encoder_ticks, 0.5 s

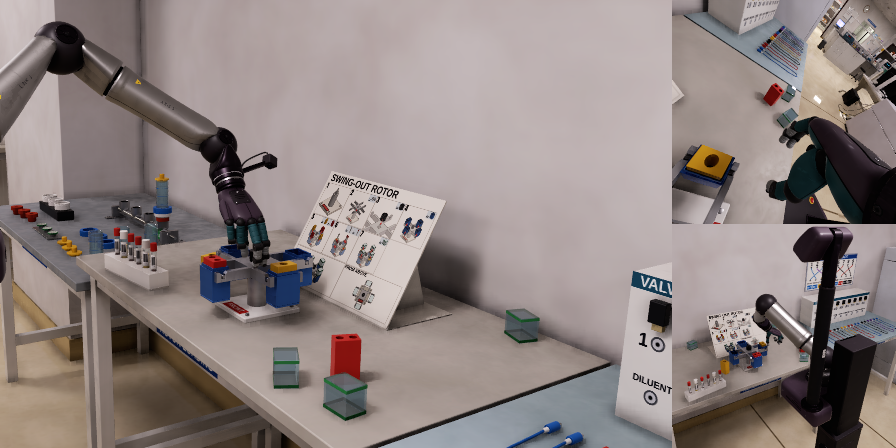R joints -29 57 -43 82 -3 53 102, 603 -91 168, 6 -1 -100, -13 -99 1, 59, tips 15 10 124, 24 84 125, 7 84 125, -10 41 66, -21 39 59. Torso joints 754. Base. Camera -146 -1378 589, 58 78 -23, 81 -59 3
1714,2699,1555,2978,2019,2652,3206,59,15,10,124,24,84,125,7,84,125,-10,41,66,-21,39,59,754,0,0,2048

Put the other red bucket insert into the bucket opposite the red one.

1939,2775,1565,2818,2049,2693,3118,59,15,9,124,24,84,125,7,84,125,-10,41,66,-21,39,60,754,0,0,2048
